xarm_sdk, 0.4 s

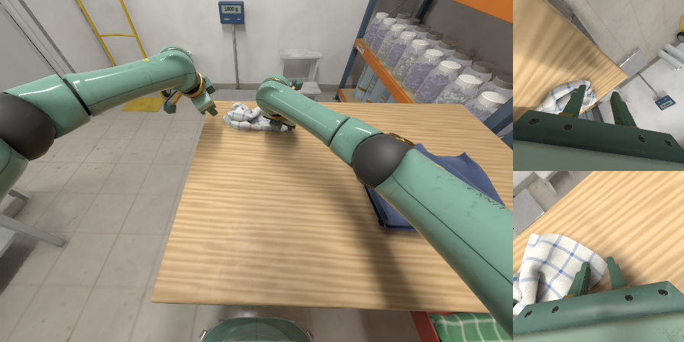R 734 -101 817, 48 -28 -83, -51 -86 0, 31. L 753 154 883, 57 -12 -82, 75 49 45, 46. Base. Head 0 52. Camera 192 0 1249, 61 0 -79, 0 -100 0
right.set_servo_cartesian([734.1, -100.9, 816.9, -179.7, -33.6, -30.8])
right.set_gripper_position(243)
left.set_servo_cartesian([753.0, 154.3, 883.1, 151.3, 21.4, 112.2])
left.set_gripper_position(355)
base.move(0.0, 0.0, 0.0)
head.move(0.0, 52.1)

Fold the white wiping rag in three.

right.set_servo_cartesian([736.9, -96.9, 814.3, -179.9, -33.7, -30.7])
right.set_gripper_position(103)
left.set_servo_cartesian([753.6, 154.3, 882.5, 151.3, 21.4, 112.2])
left.set_gripper_position(360)
base.move(0.1, 0.1, 0.0)
head.move(-0.1, 52.1)
